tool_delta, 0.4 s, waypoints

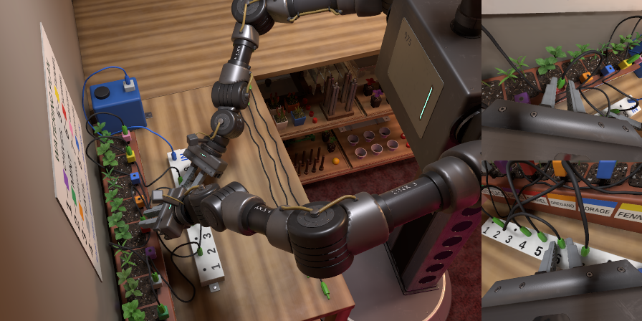R -158 1144 782, -54 61 -58, -74 -1 67, 19. L -233 1049 632, -76 61 21, 26 0 97, 19. Camera 1196, -1 79 61, 100 1 0

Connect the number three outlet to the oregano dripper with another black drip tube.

R484528373505462471500 L460517392496461530500
